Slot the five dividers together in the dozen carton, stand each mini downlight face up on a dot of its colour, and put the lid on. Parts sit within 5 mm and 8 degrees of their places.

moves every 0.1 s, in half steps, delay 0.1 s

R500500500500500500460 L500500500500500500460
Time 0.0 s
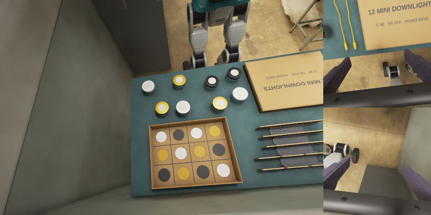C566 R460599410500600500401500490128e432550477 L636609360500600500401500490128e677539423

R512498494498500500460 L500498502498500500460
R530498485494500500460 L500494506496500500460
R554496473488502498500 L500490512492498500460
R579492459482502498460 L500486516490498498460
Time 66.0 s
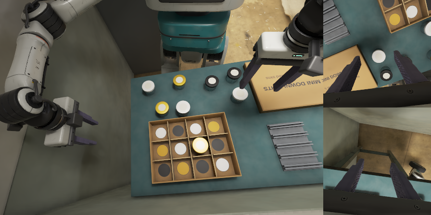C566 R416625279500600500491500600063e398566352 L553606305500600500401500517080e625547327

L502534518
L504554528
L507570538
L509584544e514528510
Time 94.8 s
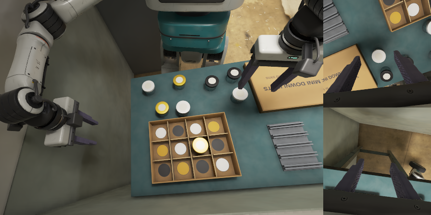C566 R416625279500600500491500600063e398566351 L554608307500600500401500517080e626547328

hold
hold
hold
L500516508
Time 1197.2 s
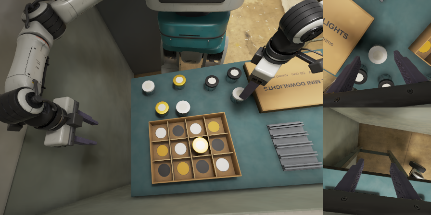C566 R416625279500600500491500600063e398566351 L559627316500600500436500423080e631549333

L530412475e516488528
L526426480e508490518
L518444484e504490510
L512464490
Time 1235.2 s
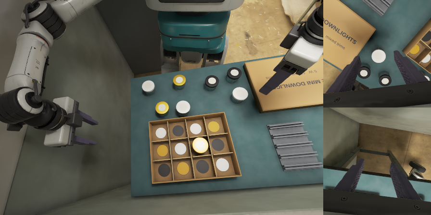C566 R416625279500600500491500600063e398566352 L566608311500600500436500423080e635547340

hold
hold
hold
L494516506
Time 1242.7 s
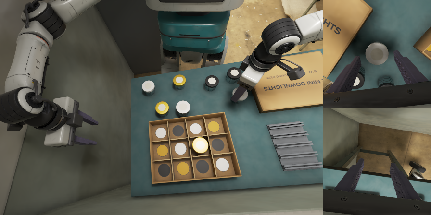C566 R416625279500600500491500600063e398566352 L555641320500600500436500423080e626551327

L510466490e512488518
L518446486e521484530
L524430482e525486536
L530414475e527488540
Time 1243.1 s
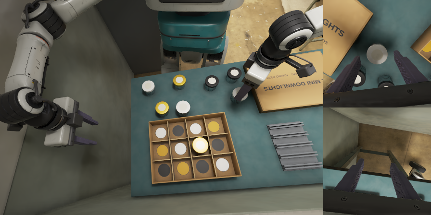C566 R416625279500600500491500600063e398566352 L557634318500600500436500423080e629549331

L532406473e523488536
L530412475e514488526
L526426480e508488518
L518446484
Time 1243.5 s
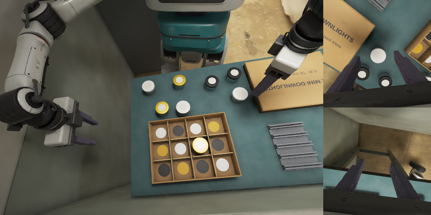C566 R416625279500600500491500600063e398566352 L563615313499600500436499423080e634547339

L512464490
L506482494
L502494498
L500500500
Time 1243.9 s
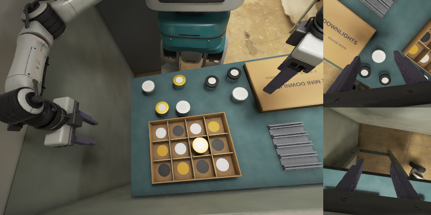C566 R416625279500600500491500600063e398566352 L566606310500600500436500423080e635546340

hold
L500504502
L494516506
L486532510
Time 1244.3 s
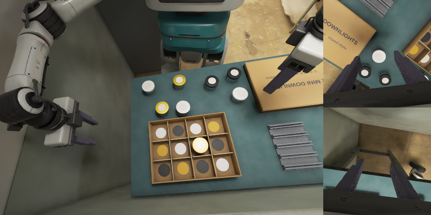C566 R416625279500600500491500600063e398566352 L566606310500600500436500423080e635546340

L478552516
L470570525
L466584529e482504472
L466592529e477504466
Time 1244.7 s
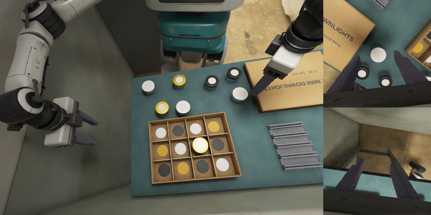C566 R416625279500600500491500600063e398566352 L561619315500600500436500423080e633547337

L470586525
L478574518
L488556510
L494538506
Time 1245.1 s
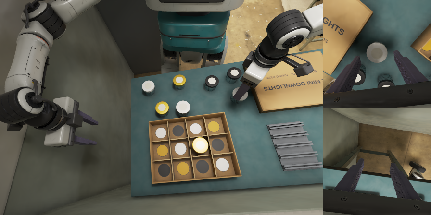C566 R416625279500600500491500600063e398566351 L555637319501600500436501423080e627549329

L498520502
hold
hold
hold
hold
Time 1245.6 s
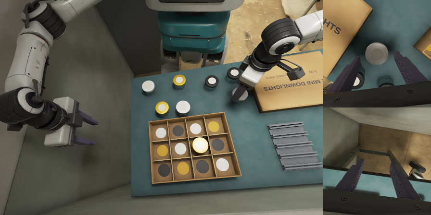C566 R416625279500600500491500600063e398566352 L555641320500600500436500423080e626551327

L506484496
L512466490
L518446486
L522430482e527484536
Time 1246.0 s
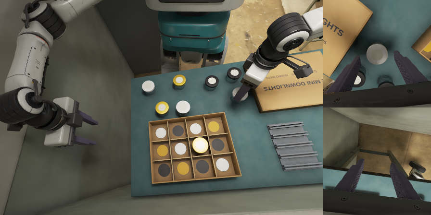C566 R416625279500600500491500600063e398566352 L557636318500600500436500423080e628550329

L528414476e525484538
L532406473e521486536
L530412475e514486528
L526426480e508488518
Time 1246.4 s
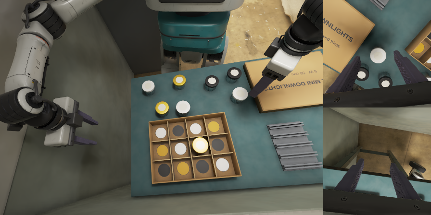C566 R416625279500600500491500600063e398566352 L563617313499600500436499423080e634548338

L520446484
L514464490
L506482494
hold
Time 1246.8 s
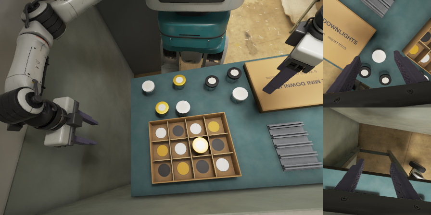C566 R416625279500600500491500600063e398566352 L566606310500600500436500423080e635546341

hold
hold
hold
L494514506
L486532512
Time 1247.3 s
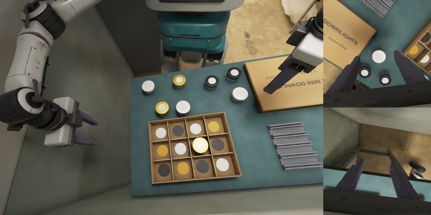C566 R416625279500600500491500600063e398566352 L566606310500600500436500423080e635546340

L478554518
L470570525
L466584529e482502472
L464592529e475504464
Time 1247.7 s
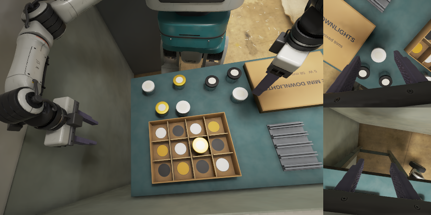C566 R416625279500600500491500600063e398566352 L562617314500600500436500423080e633547337

L470586525e475510464
L478574518e477514468
L488554510
L494538506
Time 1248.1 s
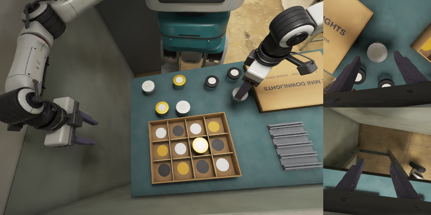C566 R416625279500600500491500600063e398566351 L556636319501600500436500423080e627548329

L498520502
hold
hold
L506484496
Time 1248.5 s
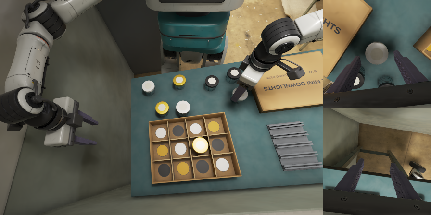C566 R416625279500600500491500600063e398566351 L555641320500600500436500423080e626550327

L512466490
L518446484
L524430480
L528414476
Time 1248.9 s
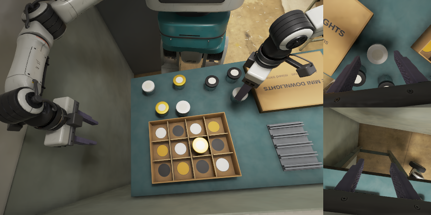C566 R416625279500600500491500600063e398566351 L557634318500600500436500423080e629549331

L532406473
L530412475
L526426480
L518446486
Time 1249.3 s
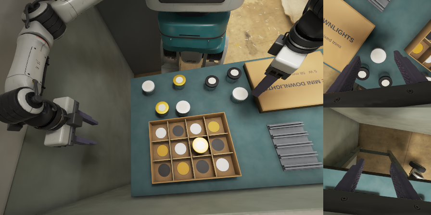C566 R416625279500600500491500600063e398566351 L564614313499600500436499423080e634548339

L512464490
L506482494
hold
L500500500
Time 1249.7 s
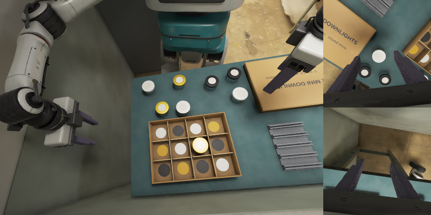C566 R416625279500600500491500600063e398566351 L566606310500600500436500423080e635547340

hold
L500502502
L494514504
L486532510
L478554518e492500488
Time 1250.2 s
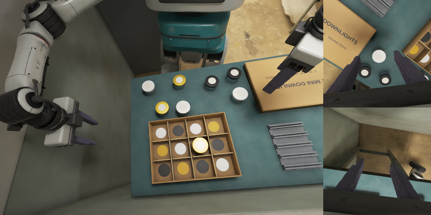C566 R416625279500600500491500600063e398566351 L566607311500600500436500423080e635547340

L470570525e490500482
L466584529e484506472
L466592529e477510464
L470586525e477512464
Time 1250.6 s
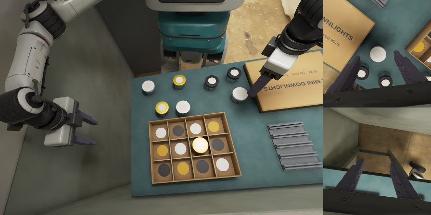C566 R416625279500600500491500600063e398566351 L560622316501600500436500423080e632547335

L478574518e477514468
L488556510
L494538504
L498520502
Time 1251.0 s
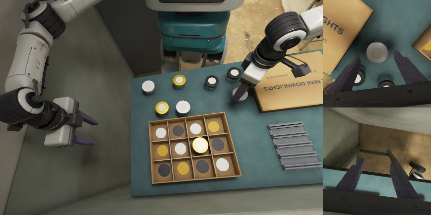C566 R416625279500600500491500600063e398566352 L555638320501600500436501423080e627550328

L500506500
hold
hold
hold
L504484496
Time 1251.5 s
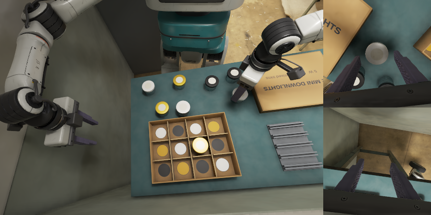C566 R416625279500600500491500600063e398566352 L555641320500600500436500423080e626551327

L510466492
L518446486
L524430480
L530416475
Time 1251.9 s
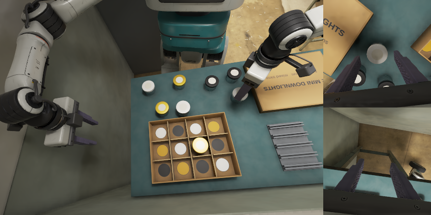C566 R416625279500600500491500600063e398566352 L557634318500600500436500423080e629550331

L532406473e521484536
L530412475e514482528
L526424480e508488518
L520446486e504492510
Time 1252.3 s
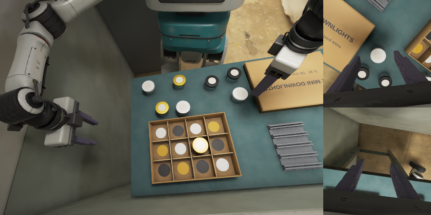C566 R416625279500600500491500600063e398566352 L563614313499600500436499423080e634548339

L512464490e500490506
L506482494
hold
hold
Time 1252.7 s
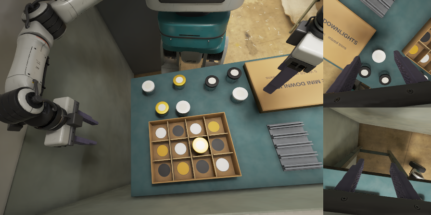C566 R416625279500600500491500600063e398566352 L566606310500600500436500423080e635546341

hold
hold
L494514506
L486532510
L478554516
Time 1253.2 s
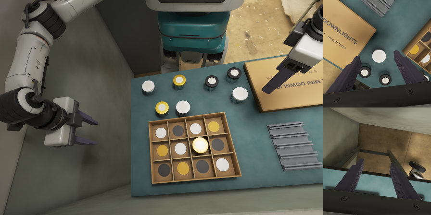C566 R416625279500600500491500600063e398566351 L566608311500600500436500423080e635546340

L470572525
L466584529
L464590529e477506464
L470586525e475506464
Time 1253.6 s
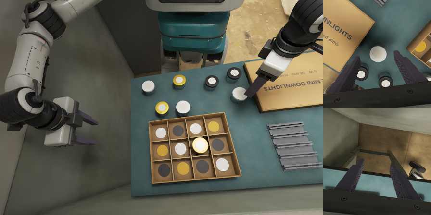C566 R416625279500600500491500600063e398566351 L559624316501600500436500423080e632548335

L478574518e477512468
L488556510e484514478
L494538506
L498520502
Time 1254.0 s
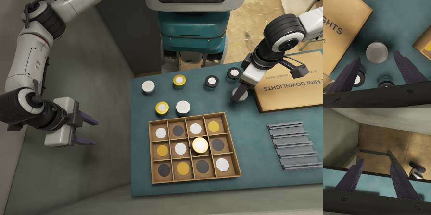C566 R416625279500600500491500600063e398566351 L555639320500600500436500423080e627550328

hold
hold
hold
hold
L504484496
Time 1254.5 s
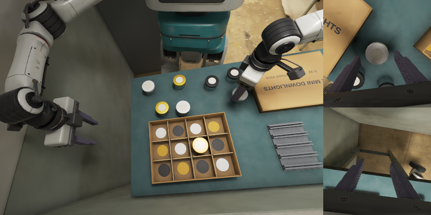C566 R416625279500600500491500600063e398566352 L555641320500600500436500423080e626551327

L510466490
L518448484
L524430480
L530414475
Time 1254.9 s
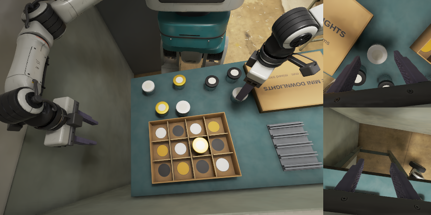C566 R416625279500600500491500600063e398566352 L558632317500600500436500423080e629550331

L532406473e525484538
L530412477e514484528
L526424480e508488518
L520446484e502490510
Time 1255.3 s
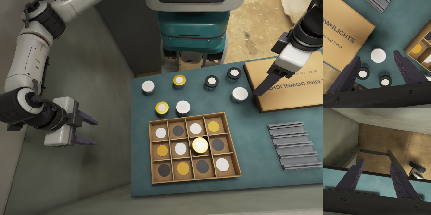C566 R416625279500600500491500600063e398566352 L564612312499600500436499423080e634548339

L512464490e500490506
L506482496
L502494498
hold
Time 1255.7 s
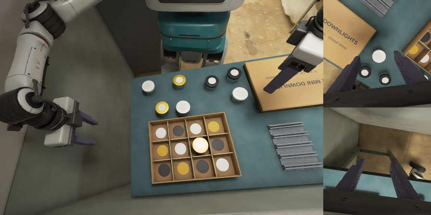C566 R416625279500600500491500600063e398566352 L566606310500600500436500423080e635546341

hold
L494516504
L486534510
L478554518
L470570525
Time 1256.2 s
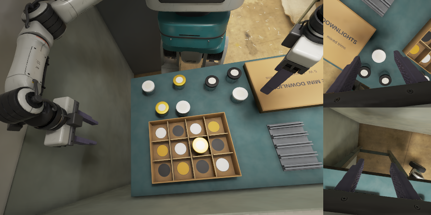C566 R416625279500600500491500600063e398566351 L565609311500600500436500423080e634546340

L466584529
L464592529e473506462
L470586525e473506464
L478574518500500502500e479512470
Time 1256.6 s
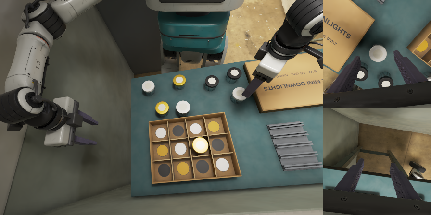C566 R416625279500600500491500600063e398566351 L558627317501600500436501423080e630548333

L488556510e484516478
L494538504e492512486
L498520500
hold
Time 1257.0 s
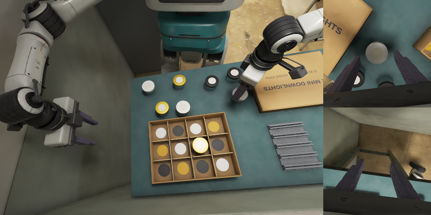C566 R416625279500600500491500600063e398566351 L555640320500600500436500423080e626550327

hold
hold
hold
L506484496
L512466492
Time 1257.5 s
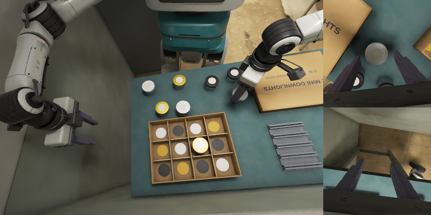C566 R416625279500600500491500600063e398566352 L555641320500600500436500423080e626551327

L518448486
L524430482
L528414476
L532406473e519486534
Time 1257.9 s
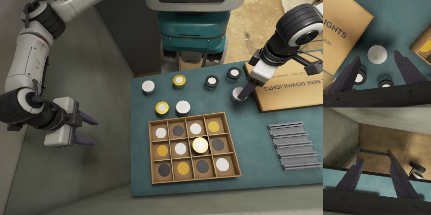C566 R416625279500600500491500600063e398566352 L559630317500600500436500423080e631549333

L530412475e512482528
L524424480
L518444484
L514464488
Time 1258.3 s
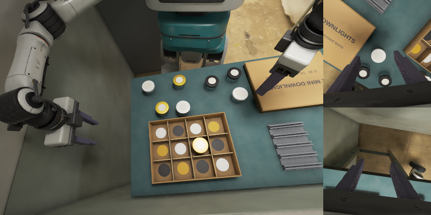C566 R416625279500600500491500600063e398566352 L565611312499600500436499423080e635547340

L508482494
hold
hold
hold
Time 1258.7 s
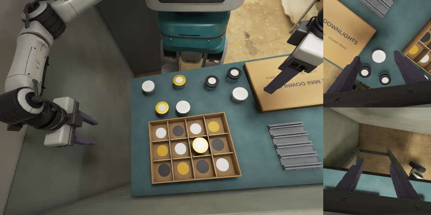C566 R416625279500600500491500600063e398566352 L567606310500600500436500423080e635546341

L492516506
L486534512
L478554518
L470570525
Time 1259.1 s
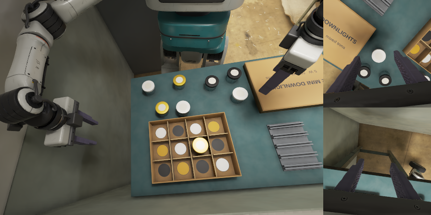C566 R416625279500600500491500600063e398566352 L564611312500600500436500423080e635546340

L466584529e480500472
L464592529
L470586525
L478574518
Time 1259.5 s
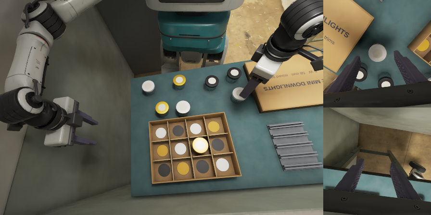C566 R416625279500600500491500600063e398566351 L557630318501600500436501423080e630547333

L488556510
L494538504
L498520502
L500506500
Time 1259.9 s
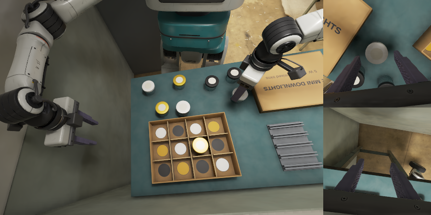C566 R416625279500600500491500600063e398566351 L555641320500600500436500423080e626551327

hold
hold
hold
L506484496
L512468492
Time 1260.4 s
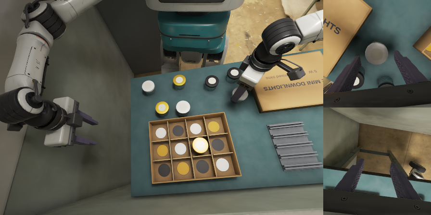C566 R416625279500600500491500600063e398566352 L555640320500600500436500423080e626551327

L518448486e518484528
L522430480
L528414476
L532406473
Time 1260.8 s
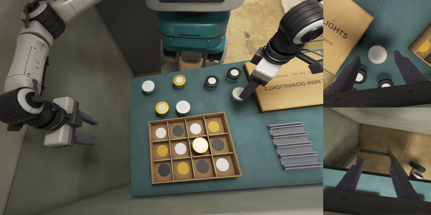C566 R416625279500600500491500600063e398566352 L559627316499600500436500423080e631548333

L530412475
L526424480
L520444484e502484512
L514464490
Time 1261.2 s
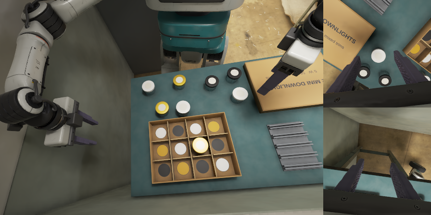C566 R416625279500600500491500600063e398566352 L565609311499600500436499423080e635547340

L506482496
hold
hold
hold
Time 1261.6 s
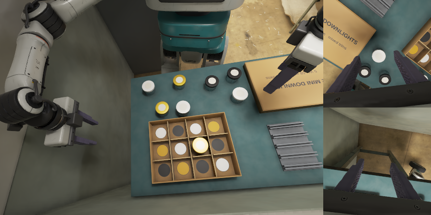C566 R416625279500600500491500600063e398566352 L566606310500600500436500423080e635545341

L494516504
L486534510
L478554518
L470570525
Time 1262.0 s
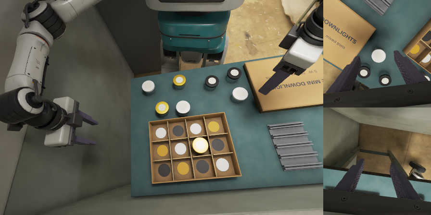C566 R416625279500600500491500600063e398566352 L564611312500600500436500423080e634546340

L466584529
L466592529e473504464
L472586524
L480574518
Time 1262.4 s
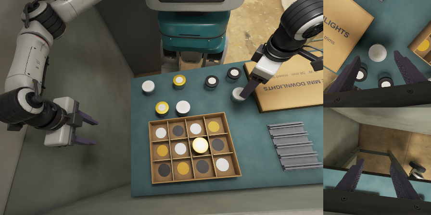C566 R416625279500600500491500600063e398566352 L557630318501600500436501423080e630547333

L488556510
L494538504
L498520502
hold
